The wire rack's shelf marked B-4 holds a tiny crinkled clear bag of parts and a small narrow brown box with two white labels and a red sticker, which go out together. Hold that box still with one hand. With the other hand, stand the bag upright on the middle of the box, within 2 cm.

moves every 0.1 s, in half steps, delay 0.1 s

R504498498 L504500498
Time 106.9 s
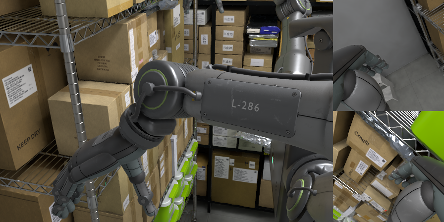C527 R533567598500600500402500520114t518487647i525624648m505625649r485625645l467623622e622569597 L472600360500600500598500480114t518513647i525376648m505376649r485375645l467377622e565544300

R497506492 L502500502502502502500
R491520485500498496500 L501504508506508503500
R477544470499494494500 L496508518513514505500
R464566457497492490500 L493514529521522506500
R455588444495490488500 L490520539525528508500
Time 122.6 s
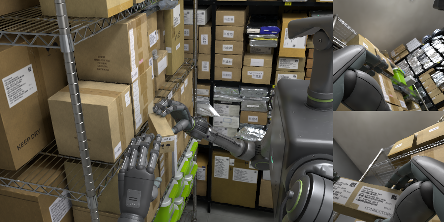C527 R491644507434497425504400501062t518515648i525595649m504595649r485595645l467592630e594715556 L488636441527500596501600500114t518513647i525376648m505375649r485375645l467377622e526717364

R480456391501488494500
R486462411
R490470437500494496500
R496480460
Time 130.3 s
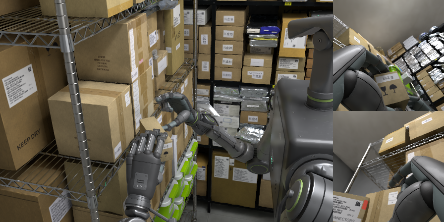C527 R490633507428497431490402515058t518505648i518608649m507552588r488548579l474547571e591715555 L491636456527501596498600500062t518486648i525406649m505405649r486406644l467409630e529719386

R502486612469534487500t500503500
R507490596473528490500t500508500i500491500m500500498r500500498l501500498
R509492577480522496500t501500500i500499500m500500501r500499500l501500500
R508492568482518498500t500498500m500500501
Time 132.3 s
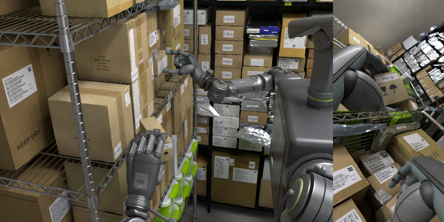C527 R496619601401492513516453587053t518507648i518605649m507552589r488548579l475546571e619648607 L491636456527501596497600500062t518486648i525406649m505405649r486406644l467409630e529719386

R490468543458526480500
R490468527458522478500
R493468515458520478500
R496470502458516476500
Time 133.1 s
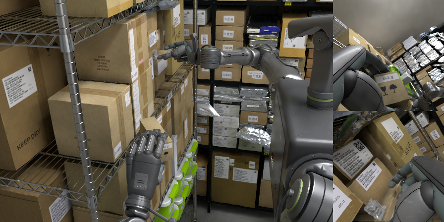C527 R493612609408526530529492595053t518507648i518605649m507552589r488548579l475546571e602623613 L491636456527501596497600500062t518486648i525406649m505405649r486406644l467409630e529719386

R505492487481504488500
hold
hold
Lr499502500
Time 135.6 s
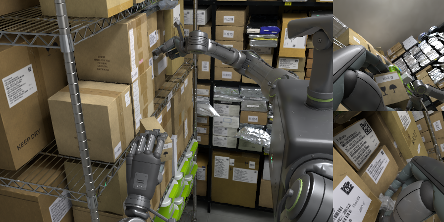C527 R483612611413544523526500597014t518533648i518576649m508552584r488547575l475547568e585630612 L491636456527501596497600500062t518486648i525406649m505405649r485406645l467409630e529719386

Rm500500496r500501497l500500497
R504496496
Rt500507499m500500497r500501498l500501498
hold
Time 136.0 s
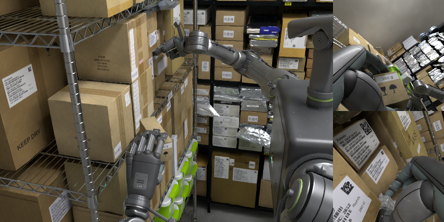C527 R483612611413544523526500597013t518533648i518576650m508552579r489548571l475547564e585630612 L491636456527501596497600500062t518486648i525406649m505405649r485406645l467409630e529719386

Rm500501498r499501498l500501499
hold
hold
R515492491502502502500r500502499l500501499
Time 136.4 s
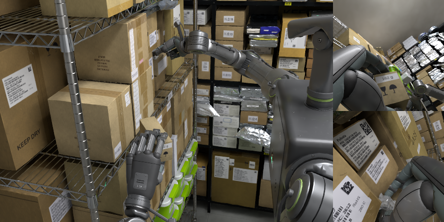C527 R484612611413544523526500597014t517533648i518576650m508553577r488549569l474548563e585630612 L491636456527501596497600500062t518486648i525406649m505405649r485406645l467409630e529719386

R531490483503504506500
R552490473503506510500
R561492466505508512500
R551494461503502506500
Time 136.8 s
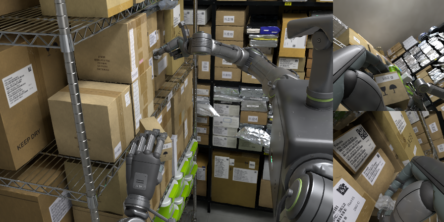C527 R488611609412540526528500596014t517533648i518576650m508553577r488551568l474549562e589627613 L491636457527501596497600500062t518486648i525406649m505405649r485406645l467409630e529719386

R530496457499492494500
R511494447494482482500
R502490438494474474500
R501484426493468470500 Li499510499m501505500r501503500
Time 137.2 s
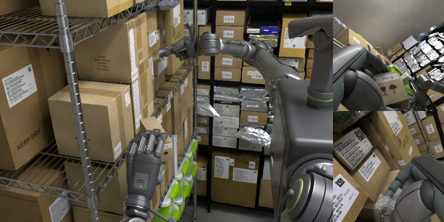C527 R493611602412543522524500597014t517533648i518576650m508553577r488551568l474549562e594619613 L491636456527501596497600500062t518486648i525406649m505405649r485406645l467409630e529719386

R504478417493462470500
R508474411493460470500
R507472407492458475500
R507472405492456477500
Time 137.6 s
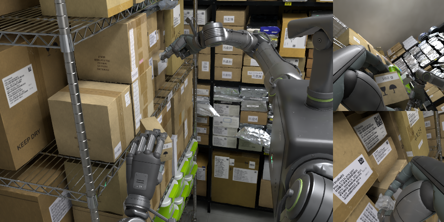C527 R494609588418558503504501600014t517533648i518576650m508553577r488551568l474549562e594609612 L491636456527501596497600500062t518486648i524406649m505405649r485406645l467409630e529719386

R503472403494454480500
R503474401494452482500
R501476398495450486500
R499480398495450488500
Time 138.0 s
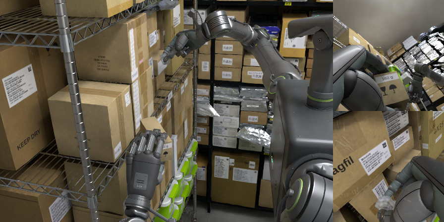C527 R495605572428566481479505598014t517533648i518576650m508553577r488551568l474549562e592604612 L491636456527501596497600500062t518486648i524406649m505405649r485406645l467409630e529719386

R496484396495448492500
R492488396495448494500
R488492397494448497500
R486498397494450499500
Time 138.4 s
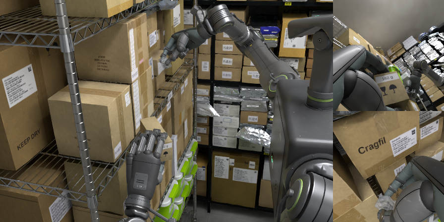C527 R495604555439569461453509588014t517533648i518576650m508553577r488551568l474549562e585605612 L491636456527501596497600500062t518486648i524406649m505405649r485406645l467409630e529719386

R484502395494450501500
R482506393496450502500
R482508391496450502500
R480512391494450505500
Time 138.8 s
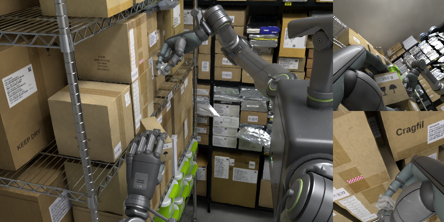C527 R492604537453568444431511571014t517533648i518576650m508553577r488551568l474549562e571613610 L491636456527501596497600500062t518486648i524406649m505405649r485406645l467409630e529719386

R480514389494450505500
R480516387493450507500
R481516385493450509500
R481518383493452509500
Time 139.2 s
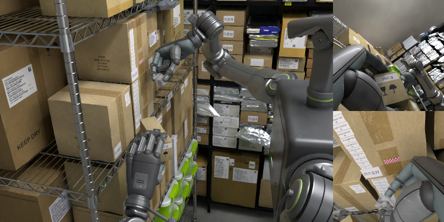C527 R490607519469565431413511549014t517533648i518576650m508553577r488551568l474549562e552625604 L491636456527501596497600500062t518486648i524406649m505405649r485406645l467409630e529719386

R483520381493452509500
R485522379493452509500
R487522379491452511500
R487522377491452511500
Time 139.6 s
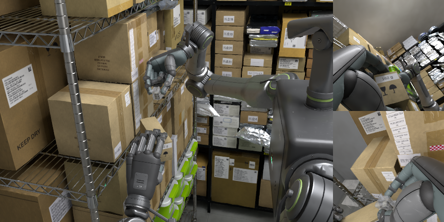C527 R487610499487561422403508523014t517533648i518576650m508553577r488551568l474549562e532640590 L491636456527501596497600500062t518486648i524406649m505405649r485406645l467409630e529719386

R489522379491454511500
R490522386491458511500t502508498
R491520400493464511500
R493526428495474509500
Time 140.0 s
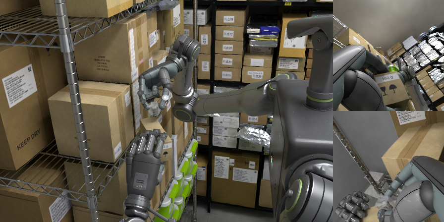C527 R486614480504556418400503497014t518533648i518576650m508553577r488551568l474549562e516657568 L491636456527501596497600500062t518486648i524406649m505405649r485406645l467409630e529719386

R498530456496484504500
R500530480
R501524494t500507499
R502514500
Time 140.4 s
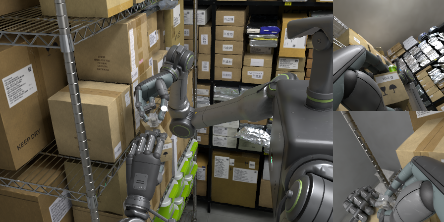C527 R485619473511555417401500487014t518533648i518577650m508553577r488551568l474549562e512667555 L491636456527501596497600500062t518486648i524406649m505405649r485406645l467409630e529719386

R502506500
hold
hold
hold
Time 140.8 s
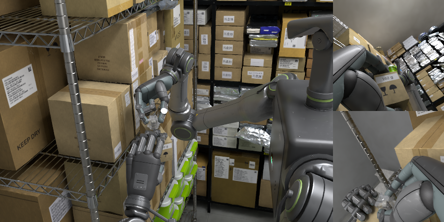C527 R485620473511555417401500487014t518533648i518576650m508553577r488551568l474549562e513670554 L491636456527501596497600500062t518486648i524406649m505406649r485406645l467409630e529719386

Rt500505499i500494499 Lt499481498i501509500m500505499r500503499
Rt500502500i500498500
Rt500499500i500501500
hold
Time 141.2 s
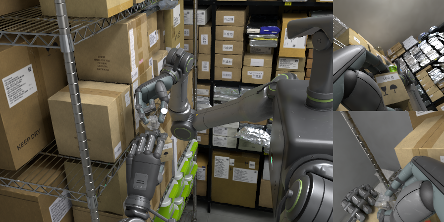C527 R485621473511555417401500487015t518532649i518577650m508553577r488551568l474549562e514670554 L491636456527501596497600500062t518486648i525406650m505406649r485406644l467409630e529719386

Rt500499500i500501500
Rt500499500i500501500
Rt500497500i500503500
Rt500494499i500507499m500500502r500499502l500499502
Rt500492499i500509499m500499506l500500504
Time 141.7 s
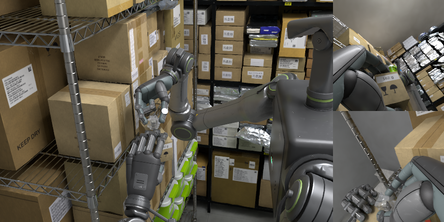C527 R485621473511555417401500487019t518529649i518580650m508553577r488551568l474549562e514670554 L491636456527501596497600500062t518486648i525406650m505406649r485406644l467409630e529719386

Rt500492500i500509500m500499507r500496505l501498505
Rt500496500i500505500m500500507r500496505l500500504
Rm500500505l500500502
R502496500m500500504r500500503l500500502
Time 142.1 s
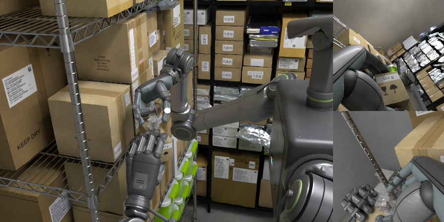C527 R485621473511555417401500487031t517522648i518589649m508552585r488546574l474548567e514670554 L491636456527501596497600500062t518486648i525406650m505406649r485406644l467409630e529719386

R501486512
R500476524r500501502
R501468534500500504500r500501502l501500501
R503468536499498508500
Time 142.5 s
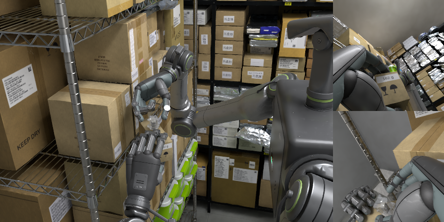C527 R484619475511555417401500487031t518522648i518590649m508552588r488547577l474548569e514668557 L491636456527501596497600500062t518486648i525406650m505406649r485406644l467409630e529719386

R509476533497498516500r500501502l501499501
R517486529496496524500
R522494526495494533500l500499501
R526502526496494541500
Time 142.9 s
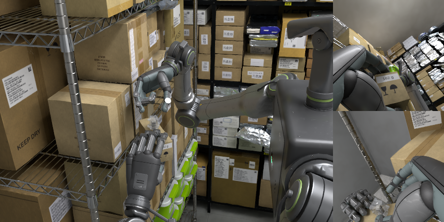C527 R485615481506555417401490486031t518522648i518590649m508552588r488548579l475547570e519663568 L491636456527501596497600500062t518486648i525406650m505406649r485406644l467409630e529719386

R528506525494492545500
R526512524494492547500
R524516522494490547500
R520518520494492547500
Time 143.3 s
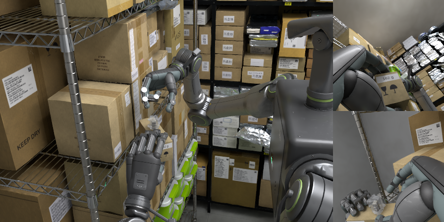C527 R489616486497553415408466482031t518522648i518590649m508552588r488548579l474547571e533668578 L491636456527501596497600500062t518486648i525406650m505406649r485406644l467409630e529719386

R518522518492492547500
R516524519492494547500
R514526519492496547500
R512526519492498547500
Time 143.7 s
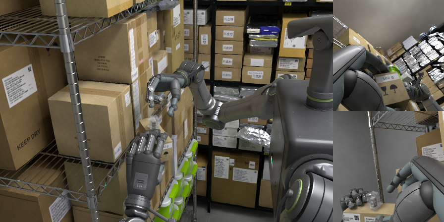C527 R491620489487548413421442480031t518522648i518590649m508552588r488548579l474547571e548676583 L491636456527501596497600500062t518486648i525406650m505406649r485406644l467409630e529719386

R510528517492500547500
R509528515492502547500
R509528515492506547500
R509528513492508547500
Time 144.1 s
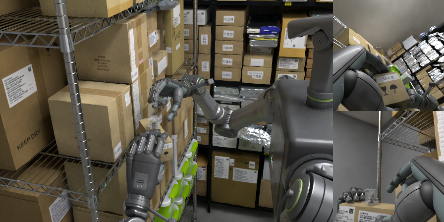C527 R492624492475539411439422483031t518522648i518590649m508552588r488548579l474547571e561686582 L491636456527501596497600500062t518486648i525406650m505406649r485406644l467409630e529719386

R511528511492510545500
R511526507492512545500
R513526505492514545500
R512526501494516545500
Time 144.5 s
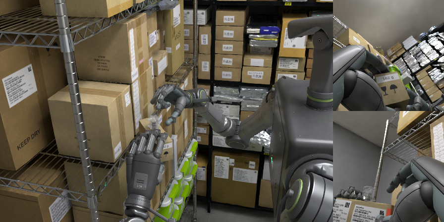C527 R493628495461527412461409490031t518522648i518590649m508552588r488548579l474547571e572697576 L491636456527501596497600500062t518486648i525406650m505406649r485406644l467409630e529719386

R512528497494518545500
R510528495494518543500
R507530491494518541500
R505528489495518537500
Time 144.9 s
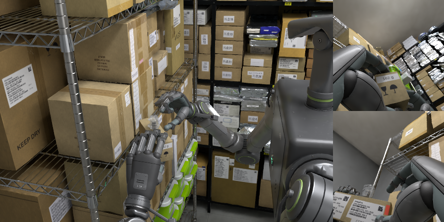C527 R494632495448512415483401497031t518522648i518590649m508552588r488548579l474547571e580709564 L491636456527501596497600500062t518486648i525406650m505406649r485406644l467409630e529719386

R503524490497514528500
R501518492498510520500
R499510494
hold
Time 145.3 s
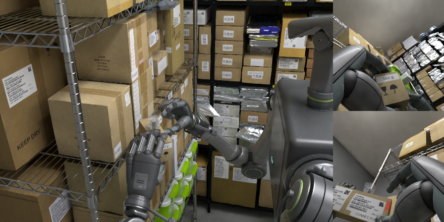C527 R494636494441501420499400500031t518522648i518590649m508552588r488548579l474547571e584717550 L491636456527501596497600500062t518486648i525406650m505406649r485406644l467409630e529719386

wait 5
R502500498
Lt500481498i499509499
hold
hold
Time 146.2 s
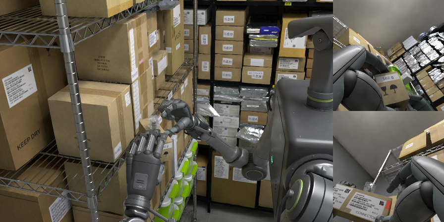C527 R493636494440500420500400500031t518522648i518590649m508552588r488548579l474547571e584718549 L491636456527501596497600500062t518486648i525406650m505406649r485406644l467409630e529719386

hold
Rt500496501i500505501m499500505r500500501
Rt500486502i502514502m499503524r500497513l501498506
Rt500475501i502526501m497527549r498508543l501500530
Rt501474499i506527498m498556550r496554562l497527554
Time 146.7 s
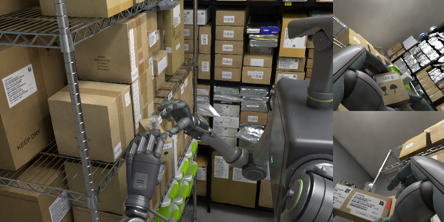C527 R493636494440500420500400500047t517512650i519601651m507553606r488545589l475545576e584718548 L491636456527501596497600500062t519486648i524406650m505406649r485406644l467409630e529719386

Rt501480497i506518497m499565531r495575547l490569545
Ri504507498m500544510r498558518l491572517
Rt500496499m500520501r501528500l496543495
Rr502511498l500515494
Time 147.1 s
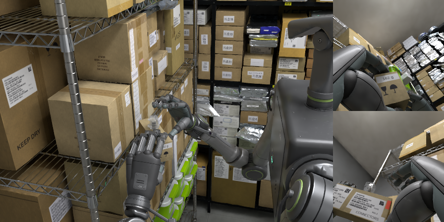C527 R493636494440500420500400500114t518487647i525624648m505621650r484617646l466614627e584718548 L491636456527501596497600500062t519486648i524406650m505406649r485406644l467409630e529719386

R500498496t500502501i500496501m500498500r501501499l501500500
R490498483t500505501i500492501m500493500r500494499l500495503
R479498468t500508501i500490501m500491500r500490500l500494503
R468498455498498498500t500510501i500490500m500490500r500490500l500493503
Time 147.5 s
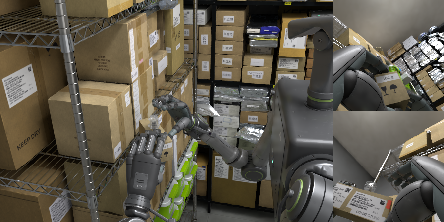C527 R492636493440500420500400500110t518490648i525617650m505619649r485618645l467617626e583718547 L491636456527501596497600500062t519486648i524406650m505406649r485406644l467409630e529719386

R463498451t500509501i500490500m500490500r500490500l500493503
R470498457t500506500i500490500m500489500r500490500l500493502
R479498466500498498500i500490500m500489500r500490500l500493501
R488498479t499502498i500490500m500489500r500490500l500491500 Lt498481498r501502500
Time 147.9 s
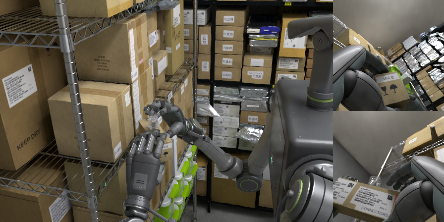C527 R487636486441500419499400501085t518502649i525604650m505605649r485605645l467605630e576721535 L491636456527501596497600500062t519486648i524406650m505406649r485406644l467409630e529719386

Rt500505500i500490500m500490500r500489500l500495500
Rt500509500i500496500m500495500r500495500l500496500
Rt500510500i500501500m500500499r500499500l500496500
Rt500511500m500502500r500501500
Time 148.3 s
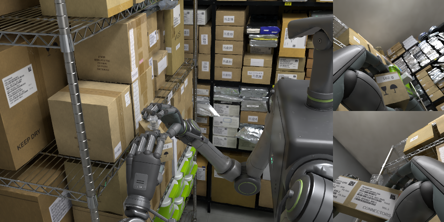C527 R485636484441500419499400501069t518508648i525595650m505595649r485595645l467598630e573722531 L491636456527501596497600499062t519486648i524406650m505406649r486406644l467409630e529719386

Rt500504500i500499500m500499500r500499500
Rt500502500i500496500m500497500r500499500l500497500
Rt500508499i500492499m500494499r500498500
Rt501516499i500490499m500494499r500497500
hold
Rt501518498i500489499m500492499r500497499l500498500
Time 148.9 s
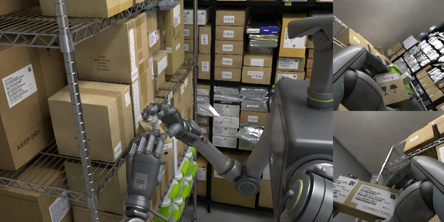C527 R485636484441500419499400501063t518514648i525594649m505595649r485595645l467592630e573722531 L491636456527501596497600499062t519486648i524406650m505406649r486406645l467409630e529719386

Ri500488499l500497500
Rl500497500
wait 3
Lt499491499i500505499m500503499r500501500
Lt499500500i500501500m500501500r500501500
Lt500501500i500499500m500499500r500499500l500499500
